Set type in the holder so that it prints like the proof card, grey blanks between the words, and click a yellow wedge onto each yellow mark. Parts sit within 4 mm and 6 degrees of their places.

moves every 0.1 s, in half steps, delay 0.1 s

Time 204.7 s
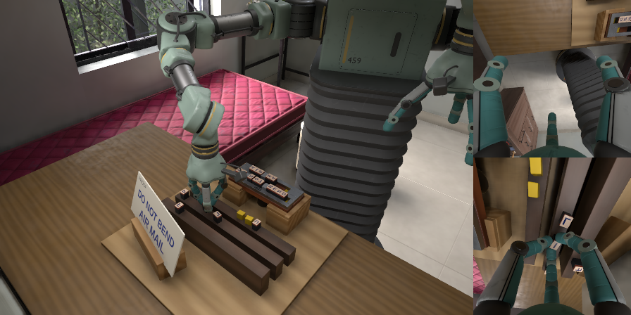C535 R484646405500600500414500449011t500492647i514507648m484507649e464563469 L592583384500600500405500530142t500582647i571459647m429459647e662527393

R562432522490556498500
R591436532486578498500e491496520 Le496504498
R608452537486586498500
R618470540485590500500
R621480538485592500500
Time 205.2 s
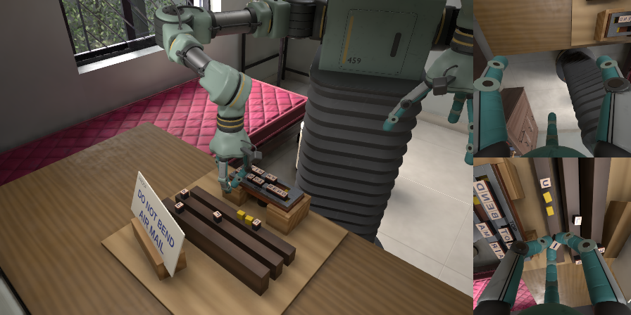C535 R500634411499600491400499494011t500492647i514507648m484507649e462560473 L592583384500600500405500530142t500582647i571459647m429459647e662527393

R623490537486592503500
R621498538485592504500
R609506536486584507500
R586516528489568506500
R559522519494548504500
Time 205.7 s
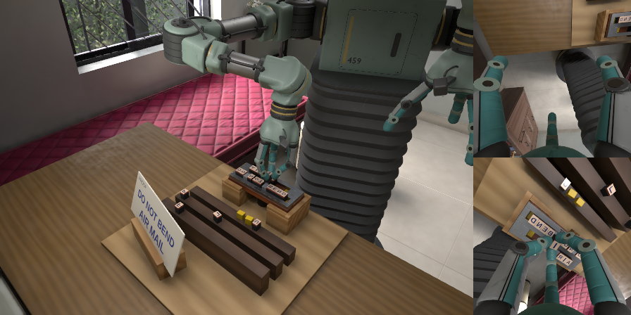C535 R526634419486598484421498561011t500492647i514507648m484507649e472565456 L592583384500600500405500530142t500582647i571459647m429459647e662527393

R530524511
R511518505
R501510503
hold
hold
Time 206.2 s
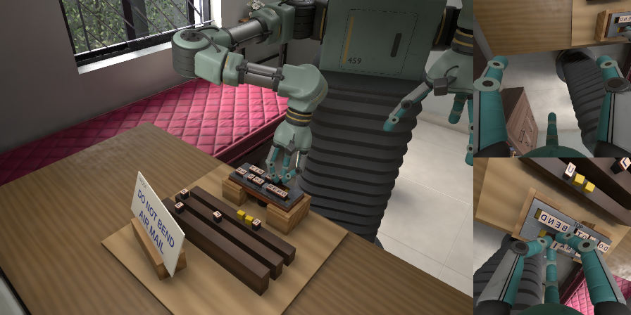C535 R530638420484598485428499569011t500492647i514507648m484507649e475569452 L592583384500600500405500530142t500582647i571459647m429459647e662527393

R501498503
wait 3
R499498502
hold
R499498502
hold
hold
R499504506502502501500
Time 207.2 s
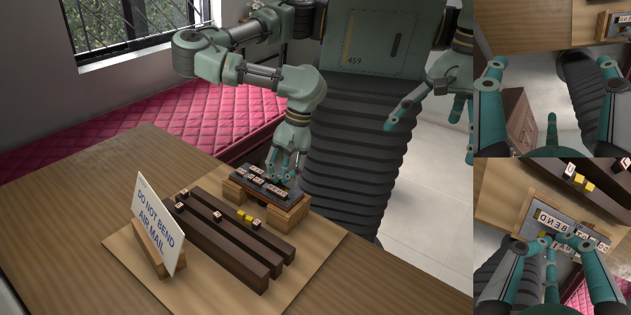C535 R530638420484598485428499569011t500492647i514507648m484507649e475569452 L592583384500600500405500530142t500582647i571459647m429459647e662527393

R499510508
R500510511502502501500
R504504511503500499500
R503500508507500494500
R501498503514500487500
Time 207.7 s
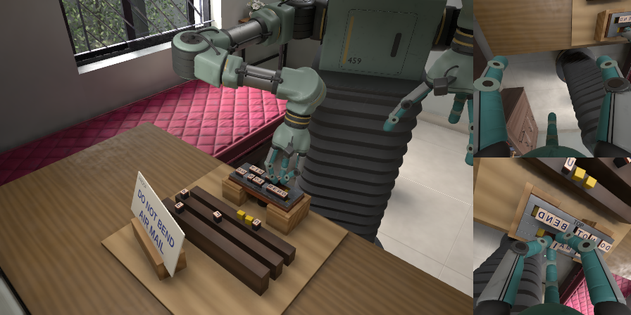C535 R530640421484598487428497570011t500492647i514507648m484507649e475570453 L592583384500600500405500530142t500582647i571459647m429459647e662527393

R497500497519500482500
R495500496521500481500
R497500497
R498500499503500497500
hold
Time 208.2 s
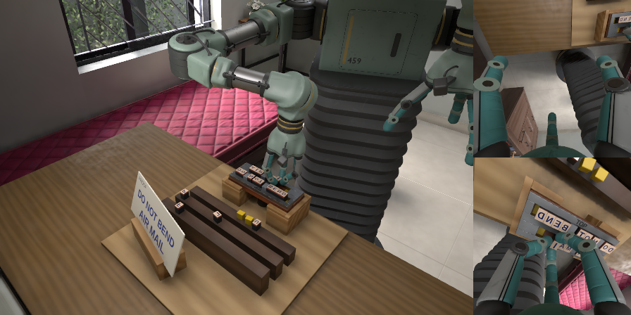C535 R529640421495600499428497569011t500492647i514506648m485507649e472571456 L592583384500600500405500530142t500582647i571459647m429459647e662527393

hold
hold
hold
Rt500494500i504503500m495503500
hold
Rt500494500i504502499
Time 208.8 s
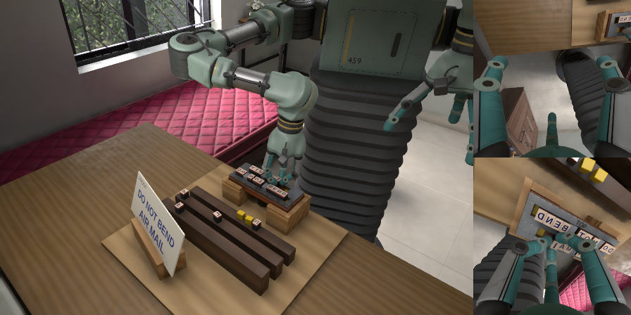C535 R529640421494600498428497569013t500491647i515507648m484508649e472572456 L592583384500600500405500530142t500582647i571459647m429459647e662527393

Ri504502500m496502500
Ri504501501m499501500
Ri504500502
Ri501499501
Ri500498501
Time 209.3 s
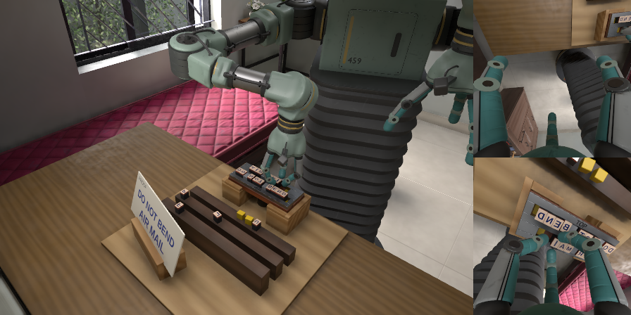C535 R529640421494600498428497569023t500485647i518509648m479511649e472572456 L592583384500600500405500530142t500582647i571459647m429459647e662527393

Ri499497501
Ri499497501m500499500
Ri499499501
Ri501501500
Ri502504500
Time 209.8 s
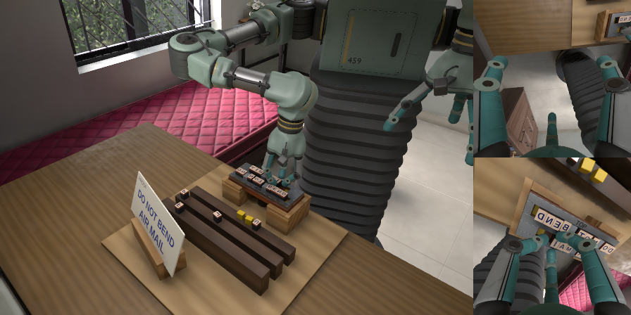C535 R529640421494600498428497569021t500485647i516506649m479510649e472572456 L592583384500600500405500530142t500582647i571459647m429459647e662527393

R499496502i503505499
R496484498i503505499
R492474494500506500500i504504499
R475472483500532500500i504501500
R455480472501564498500i501499500m500501499
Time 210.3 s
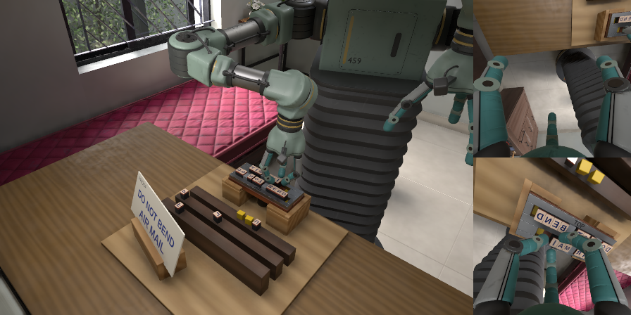C535 R528638420494600498429497570024t500485647i519511648m479510649e472570456 L592583384500600500405500530142t500582647i571459647m429459647e662527393

R434490461500588496500i499498500m500502499
R418494452500602496500i498499499
R410496446497606497500m499502499
R406498445497608497500
R405500442496608498500
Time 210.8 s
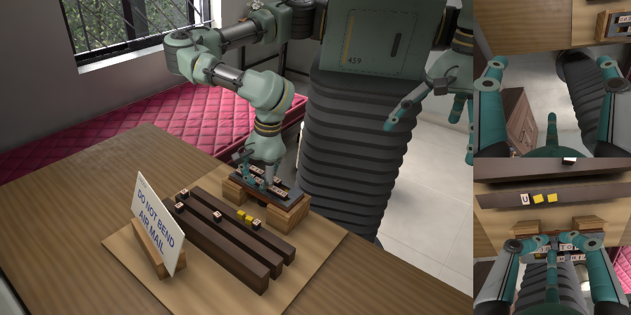C535 R514636411496600502484498599024t500485647i519510647m479512648e468572462 L592583384500600500405500530142t500582647i571459647m429459647e662527393

R405502442496606498500
R412504447496600498500
R422508454496592498500
R440510463496576500500
R455514472497558501500
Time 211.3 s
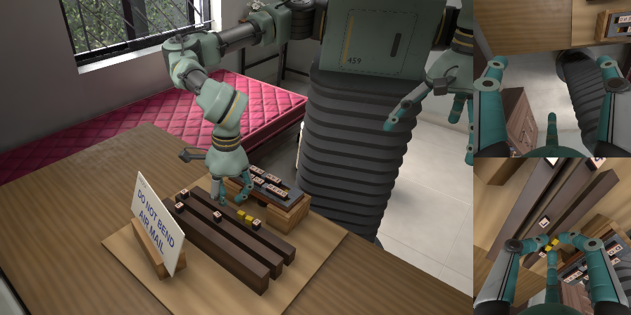C535 R494637399500600501559499581024t500485647i518510647m479512647e468575464 L592583384500600500405500530142t500582647i571459647m429459647e662527393

R476516485497534501500
R489516495499516502500
R500510500
hold
hold
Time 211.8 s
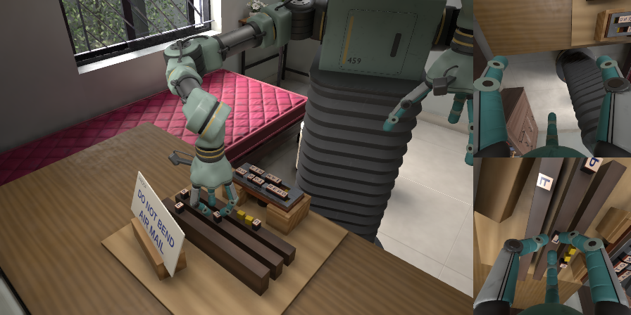C535 R487641395500600500579500561024t500485647i518510647m479512647e469578463 L592583384500600500405500530142t500582647i571459647m429459647e662527393

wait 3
R504496502
hold
hold
Rt500505500i501501500m502499500
hold
hold
Rt500502500i501501500
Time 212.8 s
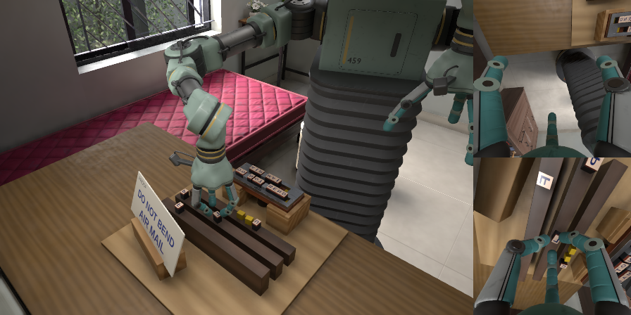C535 R487641395500600500579500562022t500488647i519511647m480512647e469578463 L592583384500600500405500530142t500582647i571459647m429459647e662527393

hold
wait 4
R504506502500498500500
R504516502
R504522502
R502522501
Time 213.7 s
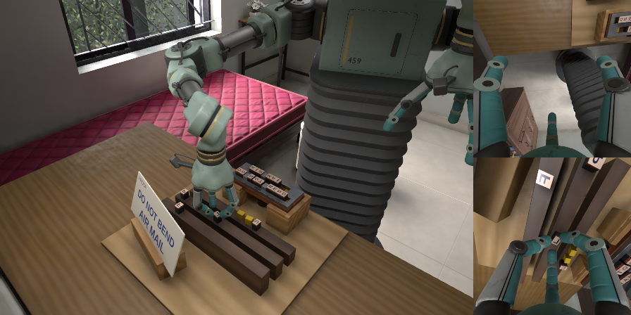C535 R488643395500600500578500562021t500490647i520511647m480511647e469579463 L592583384500600500405500530142t500582647i571459647m429459647e662527393

R504516502
R503512503
hold
hold
hold
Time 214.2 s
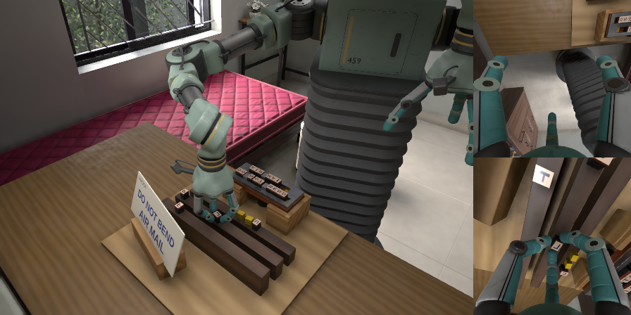C535 R488647395500600500578500562021t500490647i520511647m480511647e470581463 L592583384500600500405500530142t500582647i571459647m429459647e662527393

Rt500502500i496497501m504497501
hold
Ri496497501m505497501
Ri494497499m507497499
Ri493497499m507496498
Ri492497498m509496497
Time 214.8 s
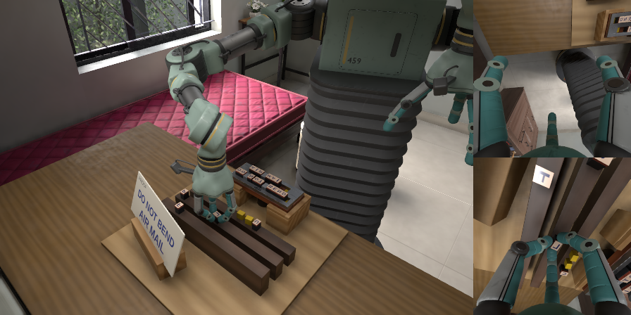C535 R488647395500600500578500562012t500492647i516508648m485508648e470581463 L592583384500600500405500530142t500582647i571459647m429459647e662527393

Ri491498498
hold
Rm508499497
hold
R502498501
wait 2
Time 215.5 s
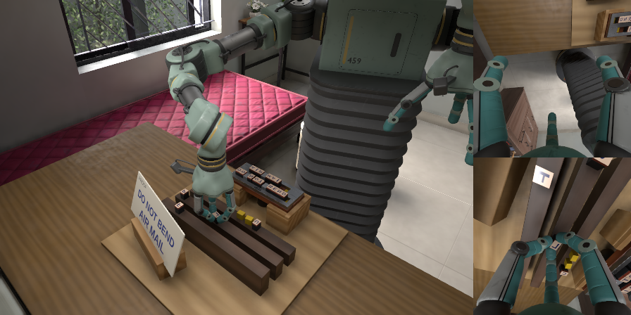C535 R488647395500600500578500562011t500492647i515507649m485506648e470581463 L592583384500600500405500530142t500582647i571459647m429459647e662527393

hold
R504482502
R507466505500494500500
R527450514503466503500
R552444526507436505500
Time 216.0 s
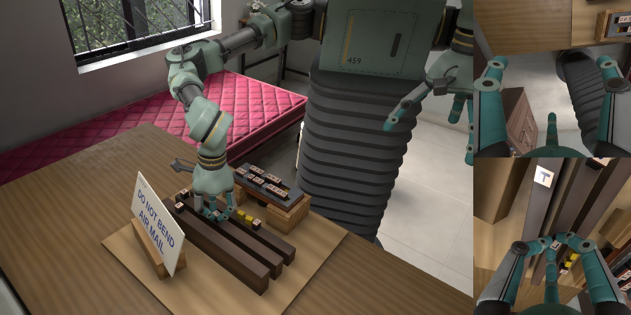C535 R488645395500600500578500563011t500492647i515507649m485506648e469580463 L592583384500600500405500530142t500582647i571459647m429459647e662527393

R577448539507408509500
R594458549508396512500
R604470553507390514500
R609478555506388516500
R608486557502388516500
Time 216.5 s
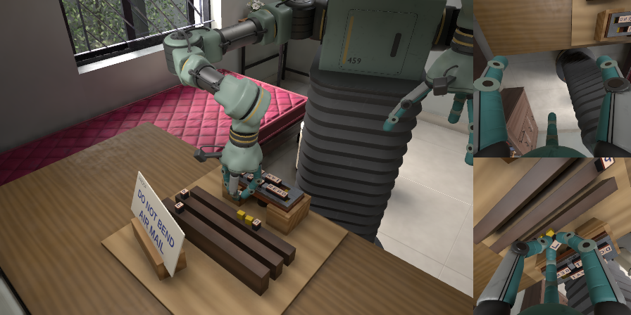C535 R504635403491600502523500597011t500492647i515507649m485506648e469571460 L592583384500600500405500530142t500582647i571459647m429459647e662527393

R607492559500390515500
R600496556498396514500
R590500549497406512500e526492463
R570506539496422509500
R552514531496442505500
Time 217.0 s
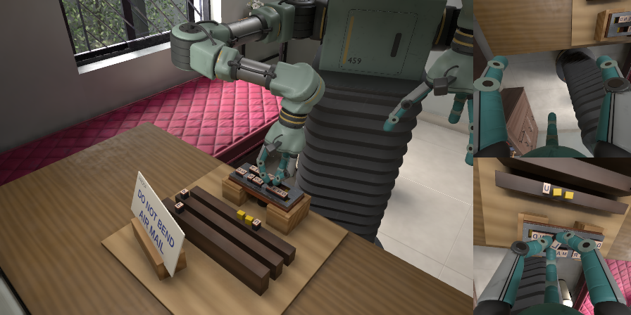C535 R526633414482598490444498583011t500492647i515507649m485506648e475565452 L592583384500600500405500530142t500582647i571459647m429459647e662527393

R530518517497466503500
R513520510
R505514504500496500500
R501506503
hold
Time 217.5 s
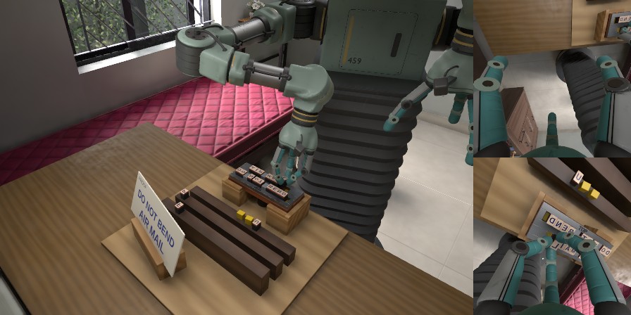C535 R533637418483597483424498565011t500492647i515507649m485506648e478567449 L592583384500600500405500530142t500582647i571459647m429459647e662527393

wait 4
R499498502
hold
hold
hold
R498504504501502503500
R497510507501502507500
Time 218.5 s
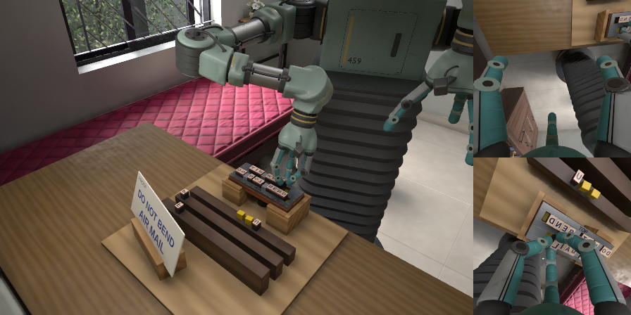C535 R533638418483597483424498565011t500492647i515507649m485506648e478567449 L592583384500600500405500530142t500582647i571459647m429459647e662527393

R502510512
R506506511503500503500
R506500507509500495500
R501498503514500487500
R497498497519500482500
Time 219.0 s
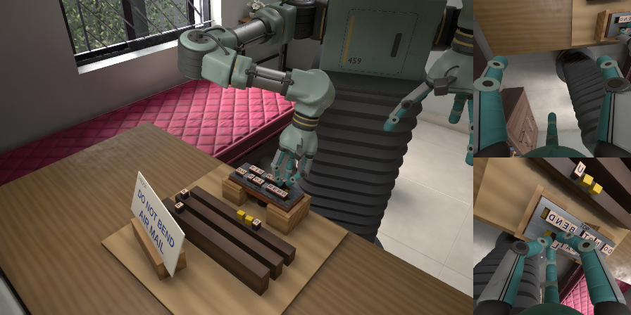C535 R533640419481597487425494566011t500492647i515507649m485506648e479568447 L592583384500600500405500530142t500582647i571459647m429459647e662527393

R495500496519500480500
R495502496
R496502500504500495500
R499500502499500502500
hold
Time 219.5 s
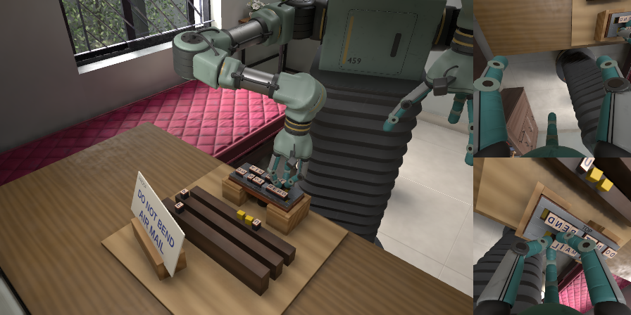C535 R532640419491600496424495565011t500492647i515507649m486506648e476570451 L592583384500600500405500530142t500582647i571459647m429459647e662527393

hold
hold
Rt500494499i502501500m495503499
Ri504502500
Rt500494500i505503500
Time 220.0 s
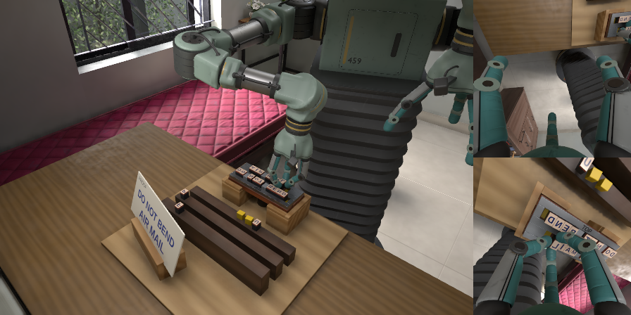C535 R532641419490599496424495565015t500489646i516508649m484507648e476570451 L592583384500600500405500530142t500582647i571459647m429459647e662527393

Rm494503501
Rm497502501
Ri502501502
Ri500499501
Ri497497500m501500500
Ri497496500
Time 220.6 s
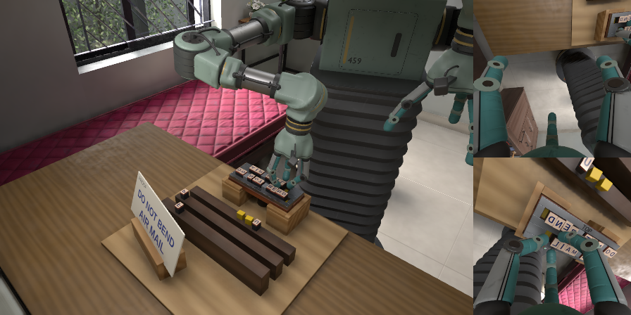C535 R532640419490599496424495565023t500485647i518509649m478510648e476570451 L592583384500600500405500530142t500582647i571459647m429459647e662527393

Ri498497500
Ri500500501
Ri501502500
Ri502504499
Ri503505499
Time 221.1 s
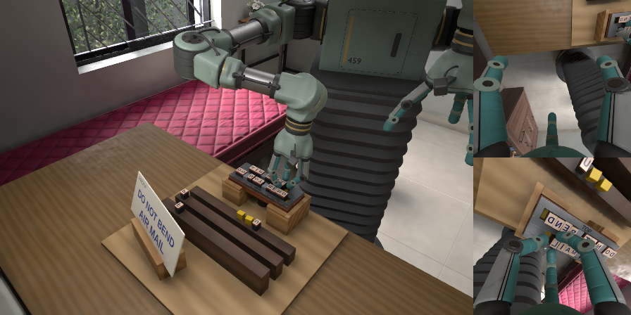C535 R532640419490599496424495565021t500485647i516507650m479510648e476570451 L592583384500600500405500530142t500582647i571459647m429459647e662527393

Ri502503499
Ri500500501
Ri499497501
Ri498494500
Ri498493500
